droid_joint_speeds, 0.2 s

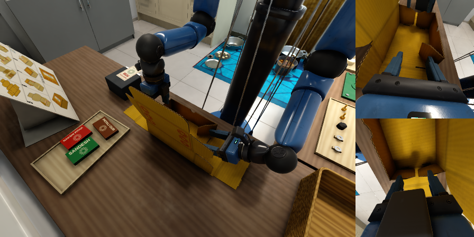R joints -3 -1 105 4 -103 -86, 425 -181 842, 0 7 -100, 100 0 0, 65. L joints 3 1 74 62 -85 75, 417 34 803, 0 -88 -47, -100 0 0, 60. Torso joints 725. Base. Camera 736 127 1308, -51 -36 -78, -60 80 2

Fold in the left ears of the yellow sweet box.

[0.01, -0.01, 0.01, 0.00, 0.00, -0.01, 0.31, 0.66, -0.14, 0.40, -0.30, -0.23, -0.35, 0.36, 0.000, 0.000, 0.000, 0.00]
